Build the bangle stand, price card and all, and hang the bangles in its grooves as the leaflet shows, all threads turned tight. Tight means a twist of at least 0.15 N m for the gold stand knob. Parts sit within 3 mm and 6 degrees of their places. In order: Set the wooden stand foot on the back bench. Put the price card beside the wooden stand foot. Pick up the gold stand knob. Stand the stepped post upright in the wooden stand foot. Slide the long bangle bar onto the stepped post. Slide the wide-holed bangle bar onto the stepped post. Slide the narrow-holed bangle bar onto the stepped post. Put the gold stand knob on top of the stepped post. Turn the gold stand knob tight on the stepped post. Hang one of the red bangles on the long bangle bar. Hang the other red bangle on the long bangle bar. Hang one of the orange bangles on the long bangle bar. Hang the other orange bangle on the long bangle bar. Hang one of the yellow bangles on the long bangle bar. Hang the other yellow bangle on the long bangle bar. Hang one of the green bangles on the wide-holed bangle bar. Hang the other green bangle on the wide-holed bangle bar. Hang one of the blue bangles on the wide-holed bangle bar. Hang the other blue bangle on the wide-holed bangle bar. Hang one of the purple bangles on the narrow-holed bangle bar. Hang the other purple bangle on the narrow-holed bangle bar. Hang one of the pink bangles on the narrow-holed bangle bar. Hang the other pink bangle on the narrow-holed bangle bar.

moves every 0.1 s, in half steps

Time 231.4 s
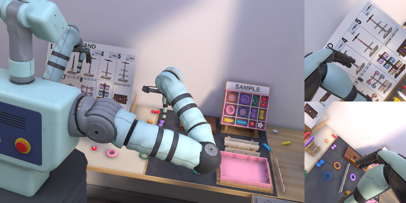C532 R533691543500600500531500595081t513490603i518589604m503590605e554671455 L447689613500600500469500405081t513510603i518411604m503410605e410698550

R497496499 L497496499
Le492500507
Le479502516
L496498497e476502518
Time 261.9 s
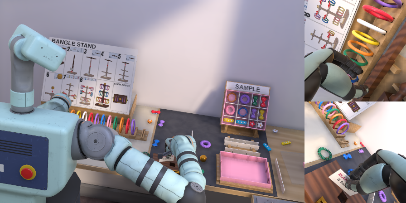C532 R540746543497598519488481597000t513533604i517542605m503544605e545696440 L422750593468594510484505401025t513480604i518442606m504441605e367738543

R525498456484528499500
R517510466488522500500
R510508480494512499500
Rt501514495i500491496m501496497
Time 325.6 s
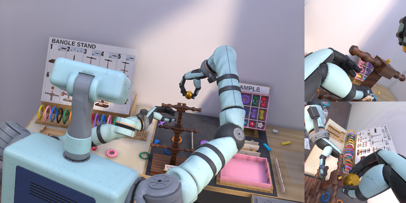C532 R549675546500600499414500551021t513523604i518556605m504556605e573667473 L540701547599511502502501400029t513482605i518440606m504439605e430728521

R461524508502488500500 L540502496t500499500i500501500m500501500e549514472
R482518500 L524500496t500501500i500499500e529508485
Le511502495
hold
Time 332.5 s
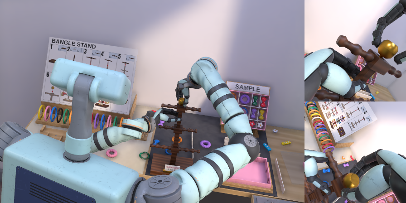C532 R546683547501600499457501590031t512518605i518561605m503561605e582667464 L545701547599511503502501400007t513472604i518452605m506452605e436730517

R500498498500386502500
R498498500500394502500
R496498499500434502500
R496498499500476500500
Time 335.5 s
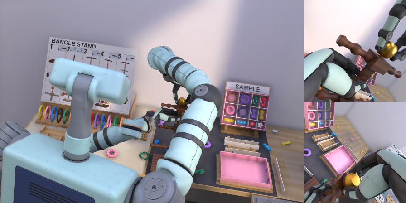C532 R546683548500600501600500502022t510521604i518556605m504556605e552638477 L545701547599510503502501400007t513471604i518452605m504452605e436730517

Rt501499500i500502500m500502500
Rt501498500i500503500m500503500
Rt501498500i500503500m500503500
Rt500498500i500501500
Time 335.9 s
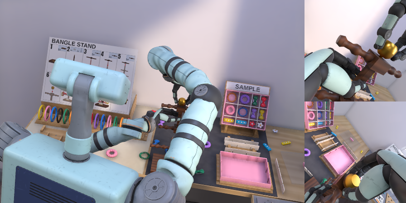C532 R546683547500600500600500503027t511519604i518559605m503559605e552638477 L545701547599510503502501400007t513471604i518452605m504452605e436730517

hold
Rt501499500i500501500m500501500
R500498498500492500500
R500498498498452500500m500501500
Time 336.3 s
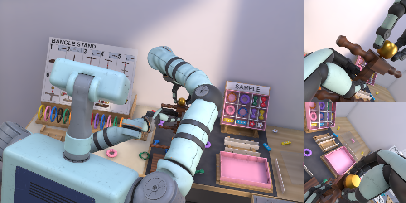C532 R546683548500600500599500510030t512518604i518560605m503560605e552638477 L545701547599510503502501400007t513471604i518452605m504452605e436730517

R499498496499410502500t501500500e590548474
R501498496500390502500
R501498496502386501500
R499498496502386501500
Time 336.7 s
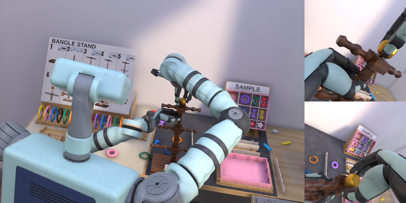C532 R546683547500600499560501580030t512518604i518560605m503561605e572650469 L545701547599511503502501400007t513471604i518452605m504452605e436730517

R500496498500386502500
R500496498500386500500
R500498498500386502500
R500498498500386502500
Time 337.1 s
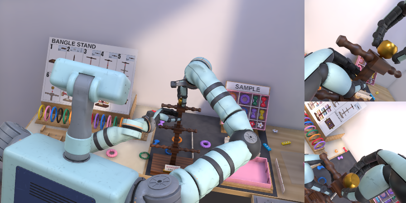C532 R546683547501600499478501597030t512518604i518560605m503561605e582664463 L545701547599511503502501400007t513471604i518452605m504452605e436730517

R500498498500386502500
R498498499500386502500
R496498499500394502500t500503500i499498500m500498500
R496498499500434502500t500505500i499496500m500495500
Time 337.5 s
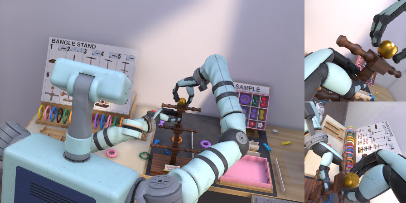C532 R546683547500600500415500552028t512519604i518559605m503560605e576670471 L545701547599510503502501400007t513471604i518452605m504452605e436730517

R496498499500476500500i500496500
Rt500504500i500496500m500495500
Rt500499500i500501500m500495500
Rm500495500
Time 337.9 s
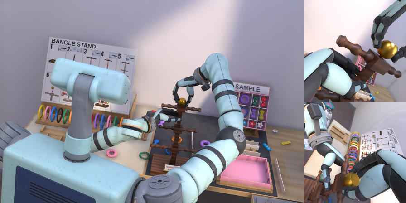C532 R546683547500600500412500548023t512521605i518557605m503555605e574669473 L545701547599510503502501400007t513471604i518452605m504452605e436730517

Rt501507498i500496499m500499499
Rt501513497i500492499m500499499
R498498499500508500500t501509498i500495499m500500499
R500496498500548500500t500509498i500495499m500498499
R500496498500592500500t501511498i499494499m500497499
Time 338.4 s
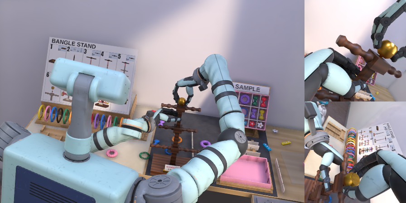C532 R546683547500600500421500561021t512522604i518557605m503555605e577670470 L545701547599510503502501400007t513471604i518452605m504452605e436730517

R499496496500610500500t501512497i499492498
R497496497500614500500t502514497i499491498m500496499e518470473
R496498499500614500500t502515496i499490497
R494498501500614500500t502516495m501496498
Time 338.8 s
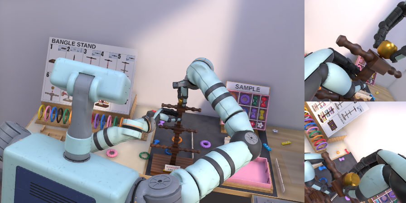C532 R546683547500600499495501600020t512523604i518556605m503554605e582663463 L545701547599510503502501400007t513471604i518452605m504452605e436730517

R496496501500614500500
R498496500500614500500
R498496500500614498500
R498496500500614498500
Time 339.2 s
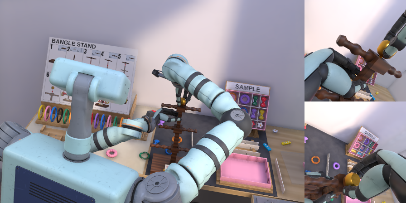C532 R546683547499600500573501569020t511523604i518556605m504554604e571648469 L545701547599510503503501400007t513471604i518452605m504452605e436730517

R498496500500614498500
R498496500500606498500t503512497i500493498m500497499
R498494499500566498500t501504500i500498500m500499500 Lt506464479m500515491
R500494498500524498500t501500500i500501500m500501500
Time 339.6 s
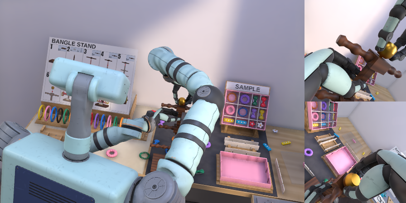C532 R546683548500600500600500504021t511522604i518556605m503555605e553638477 L545701547599510503503501400007t513471604i518452605m505452605e436730517

Rt501499500i500502500m500501500
Rt501499500i500502500m500502500 Lm497516490
Rt501499500i500503500m500502500
Rt501497500i500503500m500504500
